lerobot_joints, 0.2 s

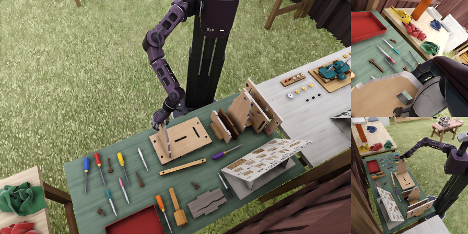R joints 90 31 -118 73 -122 68 -71, 627 -239 299, 4 1 -100, 63 -77 1, 40, tips 13 13 104, 17 66 105, 4 65 105, -11 66 102, -24 68 92. Torso joints 911. Base. Camera 1138 -137 1300, -49 -3 -87, -9 100 1
{"j1.pos": 90.2, "j2.pos": 31.1, "j3.pos": -118.2, "j4.pos": 72.6, "j5.pos": -122.4, "j6.pos": 67.6, "j7.pos": -71.2, "grip.pos": 50, "thumb_x.pos": 12.8, "thumb_y.pos": 12.8, "thumb_z.pos": 104.5, "index_x.pos": 17.5, "index_y.pos": 65.8, "index_z.pos": 105.0, "middle_x.pos": 3.8, "middle_y.pos": 65.2, "middle_z.pos": 105.1, "ring_x.pos": -10.6, "ring_y.pos": 66.3, "ring_z.pos": 102.3, "little_x.pos": -23.5, "little_y.pos": 67.8, "little_z.pos": 92.2, "t1.pos": 910.6, "forward.pos": 0.0, "left.pos": 0.0, "turn_left.pos": 0.0}

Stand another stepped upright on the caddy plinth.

{"j1.pos": 95.4, "j2.pos": 33.0, "j3.pos": -116.8, "j4.pos": 76.3, "j5.pos": -119.5, "j6.pos": 71.6, "j7.pos": -73.9, "grip.pos": 50, "thumb_x.pos": 12.7, "thumb_y.pos": 12.4, "thumb_z.pos": 104.7, "index_x.pos": 17.5, "index_y.pos": 65.8, "index_z.pos": 105.0, "middle_x.pos": 3.7, "middle_y.pos": 65.3, "middle_z.pos": 105.0, "ring_x.pos": -11.3, "ring_y.pos": 66.5, "ring_z.pos": 101.9, "little_x.pos": -23.6, "little_y.pos": 68.0, "little_z.pos": 92.2, "t1.pos": 910.6, "forward.pos": -0.1, "left.pos": 0.1, "turn_left.pos": 0.0}
